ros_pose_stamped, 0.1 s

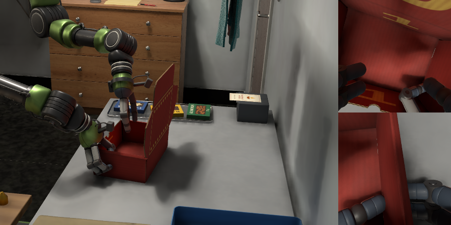R 462 -204 802, 51 -13 -85, -16 -98 6, 14, tips 0 -16 128, 12 15 129, -12 15 129. L 496 -105 906, 16 -4 -99, 10 -99 6, 66, tips 0 42 141, 12 -41 143, -12 -41 143. Camera 769 -1384 1486, -11 92 -38, 99 14 3
right_pose: {position: {x: 0.4624, y: -0.2039, z: 0.8018}, orientation: {x: 0.958, y: -0.072, z: 0.272, w: 0.049}}
right_gripper: {position: 0.0144}
right_thumb: {thumb_x: 0.0000, thumb_y: -0.0163, thumb_z: 0.1278}
right_index: {index_x: 0.0115, index_y: 0.0151, index_z: 0.1286}
right_middle: {middle_x: -0.0115, middle_y: 0.0153, middle_z: 0.1287}
left_pose: {position: {x: 0.4959, y: -0.1054, z: 0.9064}, orientation: {x: 0.995, y: 0.051, z: 0.081, w: 0.024}}
left_gripper: {position: 0.0657}
left_thumb: {thumb_x: 0.0000, thumb_y: 0.0421, thumb_z: 0.1414}
left_index: {index_x: 0.0115, index_y: -0.0407, index_z: 0.1430}
left_middle: {middle_x: -0.0115, middle_y: -0.0407, middle_z: 0.1425}

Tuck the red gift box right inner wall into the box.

right_pose: {position: {x: 0.4626, y: -0.2037, z: 0.8006}, orientation: {x: 0.958, y: -0.072, z: 0.272, w: 0.048}}
right_gripper: {position: 0.0001}
right_thumb: {thumb_x: 0.0000, thumb_y: -0.0042, thumb_z: 0.1209}
right_index: {index_x: 0.0115, index_y: 0.0067, index_z: 0.1259}
right_middle: {middle_x: -0.0115, middle_y: 0.0069, middle_z: 0.1258}
left_pose: {position: {x: 0.4983, y: -0.1368, z: 0.9046}, orientation: {x: 0.989, y: 0.132, z: 0.048, w: 0.047}}
left_gripper: {position: 0.0663}
left_thumb: {thumb_x: 0.0000, thumb_y: 0.0424, thumb_z: 0.1414}
left_index: {index_x: 0.0115, index_y: -0.0413, index_z: 0.1421}
left_middle: {middle_x: -0.0115, middle_y: -0.0410, middle_z: 0.1426}
